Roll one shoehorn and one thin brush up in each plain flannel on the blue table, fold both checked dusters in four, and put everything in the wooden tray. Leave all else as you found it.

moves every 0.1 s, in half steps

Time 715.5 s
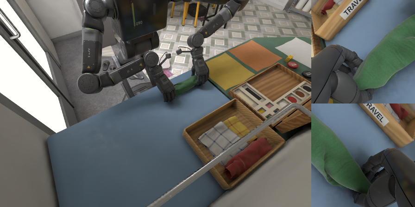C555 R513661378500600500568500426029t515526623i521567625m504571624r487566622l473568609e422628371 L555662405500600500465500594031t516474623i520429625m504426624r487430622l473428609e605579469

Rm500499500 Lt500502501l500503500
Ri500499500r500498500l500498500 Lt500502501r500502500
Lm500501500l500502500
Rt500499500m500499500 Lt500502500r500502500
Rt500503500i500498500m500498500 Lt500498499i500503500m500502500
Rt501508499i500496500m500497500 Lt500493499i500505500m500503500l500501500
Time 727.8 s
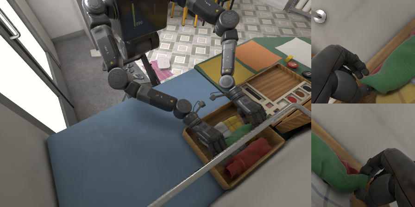C555 R560652299537572441553432450022t515529624i521565626m504565625r487565622l471566611e458620370 L602651325537572441479568570024t515472624i521433626m504433625r487433622l472432610e586596440

R498496499503500503500t500491500r501509499l501509499 L498498499502500501500t500508500r500493500l501493499
R500496500t500497500r501502499l501506499 L498498499504500501500
R500498500502500501500 Lr500496500l500498500
R499498502502500501500 L497498501501500503500
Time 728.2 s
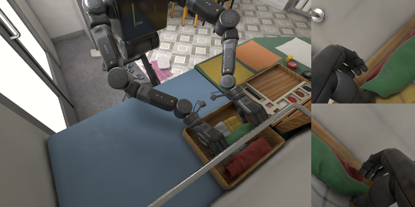C555 R560652298535573442554433449039t515520624i521573625m504573625r488574622l472576609e458619370 L602651324536573442479567571038t515479624i521427625m504427625r487427622l473425609e586596440

R499496502502500501500 L500498500501500503500
R497496501502500501500 L500496500502500501500
hold
hold
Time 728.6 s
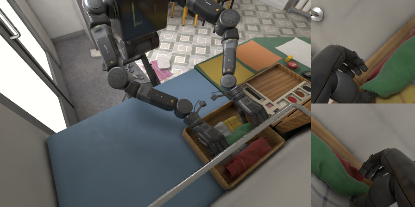C555 R560652298535574443554434448039t515520624i521574625m504573625r488574622l473576609e458618369 L603651324535574443478566572038t515480624i521427625m504427625r487426621l472424609e586595439

hold
R494494498 L504496506
R487490494502500501500 L510492508502500501500
R482486492 L515488512
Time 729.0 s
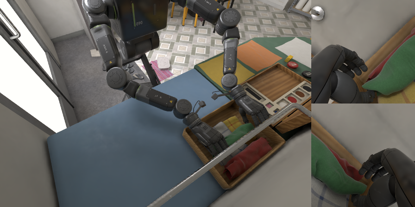C555 R559652297535575443555435447039t515520624i521574625m504573625r488574622l473576609e457618369 L604650325535575443478565573038t515480624i521427625m504427625r487426621l472424609e587595440

R480482491504500501500 L517484512503500503500
R480480491 L518482515e513478506
R482478492504500501500 L514480513504500501500e511476506
R483480494503500503500 L513480513504500501500e511480506
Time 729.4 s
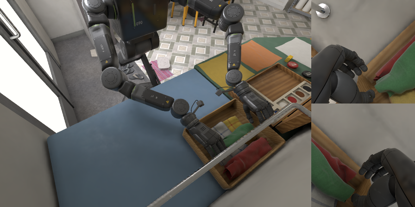C555 R555648295534576445555437446039t515520624i521574625m504573625r488574622l473576609e453616366 L608647328534576445477563574038t515480624i521427625m504427625r487426621l472424609e589591442

R484478497 L509480510
R488482498502500501500 L506482508502500501500
R492486499502500501500 L504486508502500501500
L501492504
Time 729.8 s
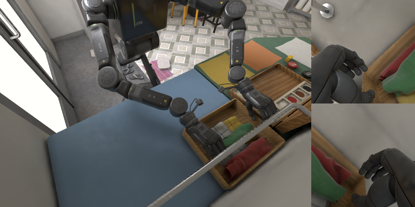C555 R553645295533577446556438445039t515520624i521574625m504573625r488574622l473576609e451613364 L609645329533577446476562575038t515480624i521427625m504427625r487426621l472424609e591588444

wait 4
R499496502
hold
hold
hold
R492478510502500501500t500495500i500505500m500506500r500506500l500505500 L494478511502500501500t500505500i500494500m500494500r500495500l500495500
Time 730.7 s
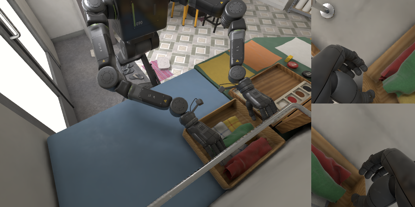C555 R553645295533578446556438445039t515520624i521574625m504573625r488574622l473576609e451613364 L609644329533578446476562575038t515480624i521427625m504427625r487426621l472424609e592587444

R485460518504500501500t500489500i500511500m500511500r500511500l500508500 L490460522503500503500t500511500i500489500m500489500r500489500l500491500
R477446530505500504500t500485500i500515500m500515500r500515500l500514500 L483448537505500504500t500515500i500485500m500485500r500485500l501488500
R472446539507500504500e457470477 L476450547507500504500t500512500e524442529
R468452550507500504500e454474480 L471454554508500503500e522440533
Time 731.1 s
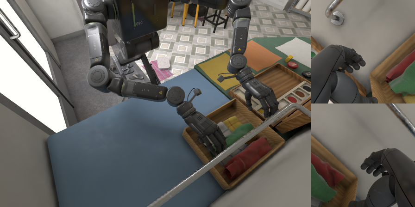C555 R548635301531580449557441443068t515506624i521588625m504588625r488589622l472591609e443609360 L605635337531580449475559577067t515494625i521412625m504412625r487411622l473411609e596578450

R464462555509500505500l500501500e454480486 L468462557509500505500l500497499e519448536
R462468561509500505500e456486491 L464470562509500505500e519456538
R461468565509500505500e458486494 L461472565509500505500e516458539
R460474569509500505500e460490495 L460476569509500505500e515464541
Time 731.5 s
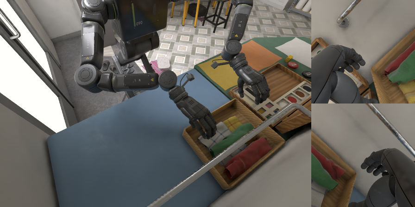C555 R540629315528584454559447439070t515504624i521589625m504589625r488590622l472591609e434606357 L597629350528584454473553580070t515496624i521411625m504411625r487410621l473409608e600568458

R458476568509500505500e463492498 L458476568509500505500e514468541
R458480568507500504500e465494498 L458482568508500503500e512476540
R460480569e466496501 L458480566506500502500e512480540
R460486567504500501500e470498502 L460484567505500504500e510484539
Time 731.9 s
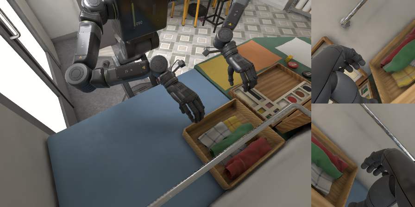C555 R532625329526587457561451438070t515504624i521589625m504589625r488590622l472591609e426604357 L588625364526587458471549583070t515496624i521411625m504411625r487410621l473409608e603563467

R460486567506500502500 L460484567e510484537
R460486567 L460488567504500501500
R460488567503500503500 L461490565504500501500
R462488563 L462488561
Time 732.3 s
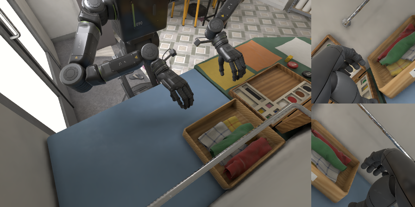C555 R523623342525588459561453436070t515504624i521589625m504589625r488590622l472591609e420605357 L580623378525588459471547583070t515496624i521411625m504411625r487410621l473409608e605561475

R466492556e484498505 L466492556
R474494544 L472494543e508516526
R481498531 L481498531502500501500
R490500518 L490500518
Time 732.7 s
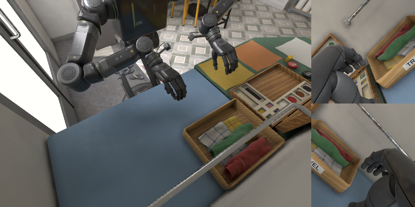C555 R518622351525588460562454436070t515504624i521589625m504589625r488590622l472591609e418605358 L575622386525588460471546584070t515496624i521411625m504411625r487410621l473409608e606563480

R496498507
hold
hold
L497498501
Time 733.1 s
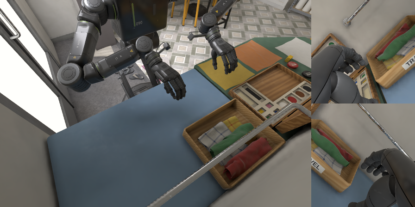C555 R518622351524588460562454436070t515504624i521589625m504589625r488590622l472591609e417605358 L575622386525588460471546584070t515496624i521411625m504411625r487410621l473409608e606563481

hold
hold
hold
hold
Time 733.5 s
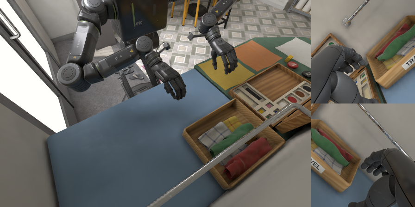C555 R518622351524588460562454436070t515504624i521589625m504589625r488590622l472591609e418605358 L575622386525588460471546584070t515496624i521411625m504411625r487410621l473409608e606563481

hold
hold
hold
hold
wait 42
done
